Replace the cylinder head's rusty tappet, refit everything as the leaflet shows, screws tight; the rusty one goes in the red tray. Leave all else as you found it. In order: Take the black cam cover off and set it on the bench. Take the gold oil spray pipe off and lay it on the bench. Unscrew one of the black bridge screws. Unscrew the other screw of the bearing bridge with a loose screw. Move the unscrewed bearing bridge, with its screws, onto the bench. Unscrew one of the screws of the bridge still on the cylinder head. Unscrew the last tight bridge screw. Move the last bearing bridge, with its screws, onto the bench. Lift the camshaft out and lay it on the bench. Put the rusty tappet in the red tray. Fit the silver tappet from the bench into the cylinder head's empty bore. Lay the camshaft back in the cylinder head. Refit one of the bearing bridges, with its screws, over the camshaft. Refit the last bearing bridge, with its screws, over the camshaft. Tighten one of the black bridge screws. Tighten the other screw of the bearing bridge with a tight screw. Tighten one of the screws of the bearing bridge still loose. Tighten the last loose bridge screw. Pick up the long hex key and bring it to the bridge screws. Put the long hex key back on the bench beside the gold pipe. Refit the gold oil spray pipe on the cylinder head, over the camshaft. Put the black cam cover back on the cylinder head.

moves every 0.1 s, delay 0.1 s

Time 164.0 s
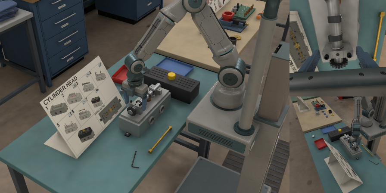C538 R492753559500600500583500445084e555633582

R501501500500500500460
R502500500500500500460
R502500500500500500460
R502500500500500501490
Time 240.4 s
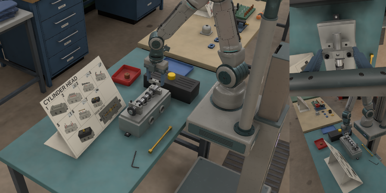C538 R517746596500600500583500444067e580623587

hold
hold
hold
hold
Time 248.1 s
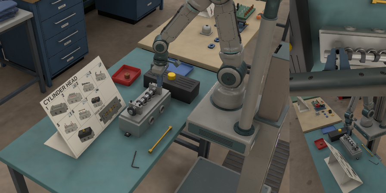C538 R522748593500600500449500414008e581621579

R501500500500558500500
R501500501500558501500
R502500501500559501500
R502500501500559500500
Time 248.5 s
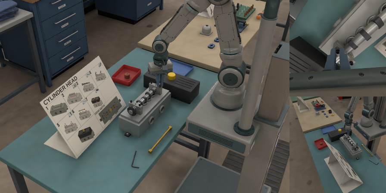C538 R522748592500600500401500486008e580621577

R502500501500559500500
R502500500500559500500
R502500500500550500500
R502500500500509500500
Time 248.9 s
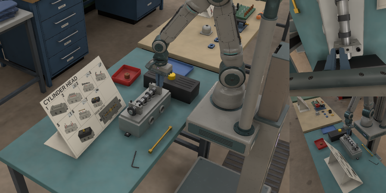C538 R522748592500600500427500568008e579621575

R502500500500465500514
R502500500500445500500
R502500501500441500500
R502501501500441500500
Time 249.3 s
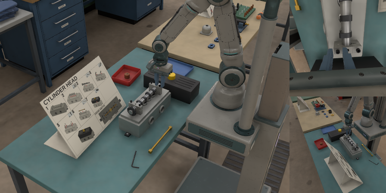C538 R522747592500600500411500545022e580621575

R502500500500441500500
R502500500500442500500
R502499501500442500500
R501499501500441500500
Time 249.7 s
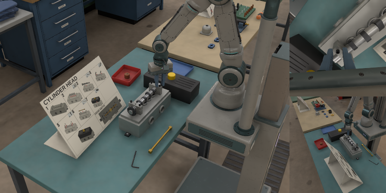C538 R522747592500600500409500459022e580621577

R501499500500441500500
R502500500500441500500
R502500501500441500500
R502500501500441500500
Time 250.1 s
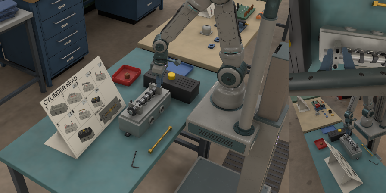C538 R522747592500600500475500403022e581621579

R501500500500441500500
R501501500500441500500
R502501500500441500500
R502500501500442500500e495503514
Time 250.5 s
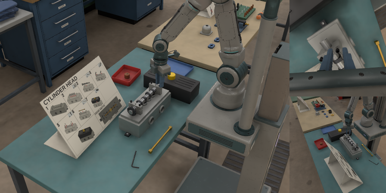C538 R522747592500600500560500420022e582622581

R502500501500442500500
R502500501500441501500
R502500500500441501500
R502500500500441500500
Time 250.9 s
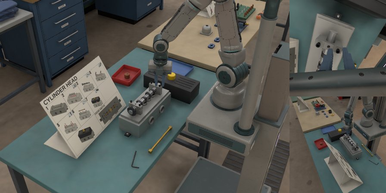C538 R522747593500600500600500496022e583622585

R501501501500441500500
R501501501500442500500
R502501500500446500500
R502501500500466500500
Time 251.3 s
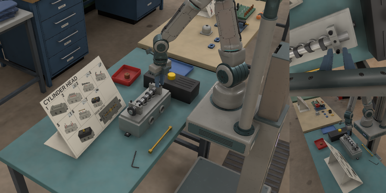C538 R522747593500600500566500575022e583622589

R502500501500488500500
hold
hold
R503500500
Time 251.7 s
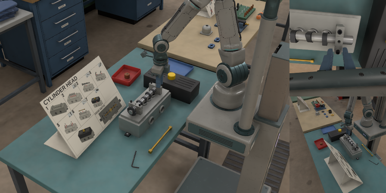C538 R522748593500600500540500591022e584623591

hold
R502500500499513501478
R502500500499537501500
R502500500500553500500
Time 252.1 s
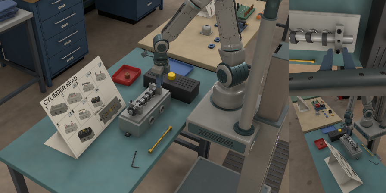C538 R522748593500600500548500588022e584623591

R502500500500558500500
R502500501500559500500
R502500501500559500500
R502500500500558500500
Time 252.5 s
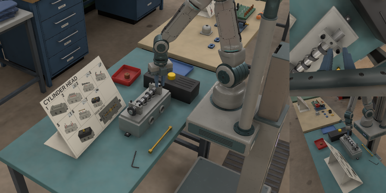C538 R522748593500600500597500523020e583622586

R502500500499558500500
R502500500499559500500
R502500500500559500500
R502500500500558500500
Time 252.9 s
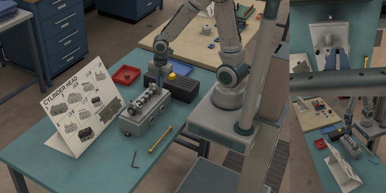C538 R522748593500600500579500439008e582622583

R502500500500559500500
R502500500500559500500
R502500500500559500500
R502500500500559500500
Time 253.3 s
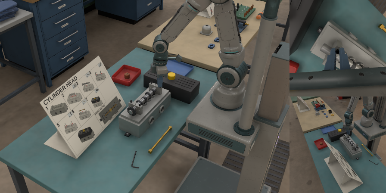C538 R522748593500600500502500400008e581622580

R502500500499558500500
R502500500499558501500
R502500500500559500500
R502500500500559500500
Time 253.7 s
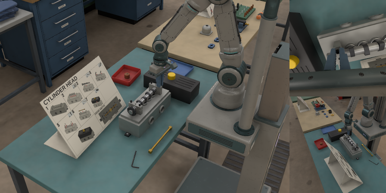C538 R522748593500600500424500435008e580621578

R502500500500559500500
R502500500500559500500
R502500500500559500500
R502500500500559500500
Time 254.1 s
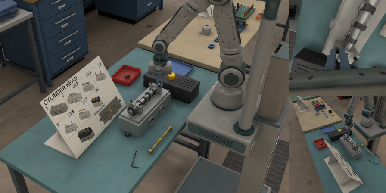C538 R522748593500600500402500519008e579622576

R502500500500558500500
hold
R502500500500485501500
R502500500500452501514
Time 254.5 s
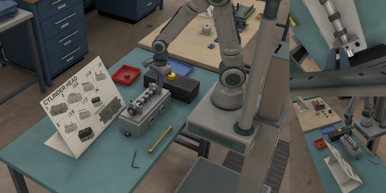C538 R522748593500600500440500580008e579622574

R502500500500442500500
R502500500500441500500
R501500501500441500500
R501500501500441500500
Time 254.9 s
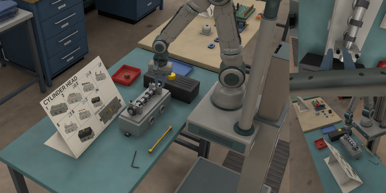C538 R522748592500600500401500514022e580621576

R501500500500441500500
R502500500500441500500
R502499501500441500500
R502499501500441500500
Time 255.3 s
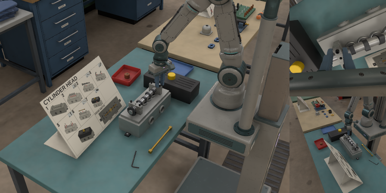C538 R522747592500600500427500431022e580621578

R502500501500441500500
R502500500500441500500
R501500500500442500500
R501500500500442500500
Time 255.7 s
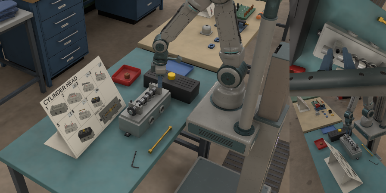C538 R522747592500600500508500400022e581621580

R502501501500441500500
R502500501500441501500
R502500500500441501500
R502500500500441500500
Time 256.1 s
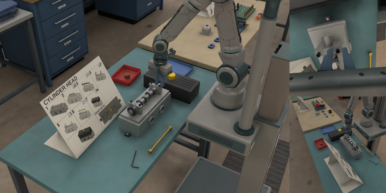C538 R522747593500600500583500444022e582622582

R502500501500441500500
R501500501500441501500e495504516
R502501500500441501500
R502502500500442500500
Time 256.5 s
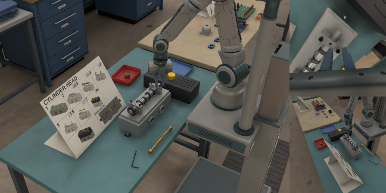C538 R522747593500600500596500529022e583622586

R502501500500442500500
R502500501500455501500
R502500501500478501500
hold
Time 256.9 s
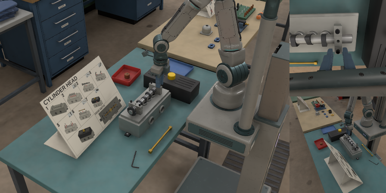C538 R522748593500600500545500589022e584623590

hold
hold
R503500500500525500478
R502500500500550500500
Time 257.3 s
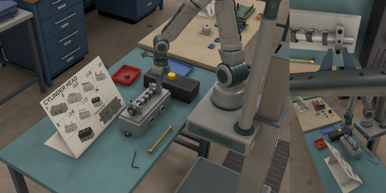C538 R522748593500600500540500591022e583623590

R502500500500558500500
R502500500499558500500
R502500500499559500500
R502500500500559500500
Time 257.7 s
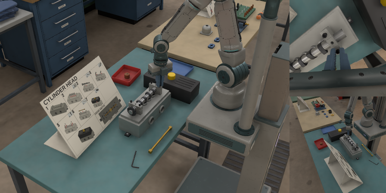C538 R522748593500600500594500534009e582622586

R502500500500559500500
R502500500500559500500
R502500500500558500500
R502500500499558500500
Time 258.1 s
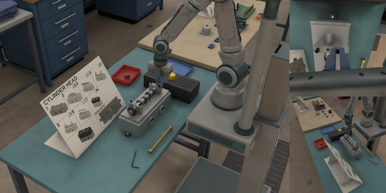C538 R522748593500600500585500448009e581622583

R502500500499559500500
R502500500500559500500
R502500500500559500500
R502500500500559500500
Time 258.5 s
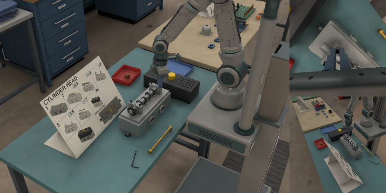C538 R522748593500600500513500401009e581622580

R502500500500559500500
R502500500500559500500
R502500500500558500500
R502500500500558500500
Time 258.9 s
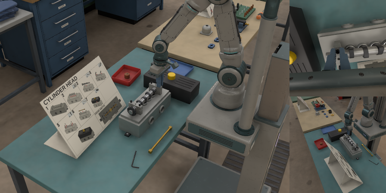C538 R522748593500600500431500428009e580622578

R502500500500559500500
R502500500500559500500
R502500500500559500500
R502500500500559500500
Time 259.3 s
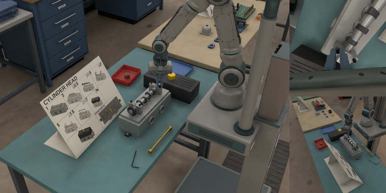C538 R522748593500600500400500508009e579622576

R502500500500559500500
R502500500500550500500
R502500500500509500500
R502500500500465500513
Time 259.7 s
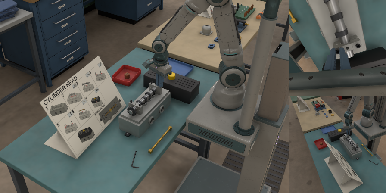C538 R522748593500600500440500580009e579622574

R502500500500445501500
R502500501500441501500
R501501501500441500500
R501501501500441500500
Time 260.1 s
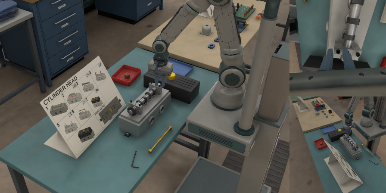C538 R522748592499600500403499524022e580621575

R501500500500441500500
R502499500500441500500
R502499500500441500500
R502499501500442500500
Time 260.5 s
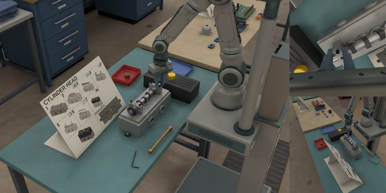C538 R522748592500600500420500440022e580621577

R502499501500442500500
R501500500500441500500
R501501500500441500500
R502501500500441500500
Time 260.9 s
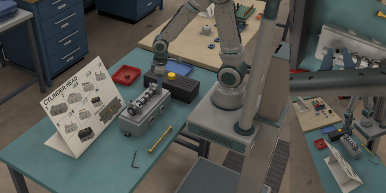C538 R522747592500600500497500400022e581621579

R502500501500441500500
R502500501500441500500
R502500501500441501500
R502500500500441501500
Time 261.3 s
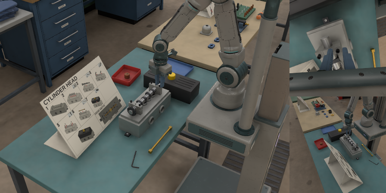C538 R522747593500600500576500435022e581622582

R502500500500442500500
R501500501500442500500
R501501501500441501500
R502501500500441501500
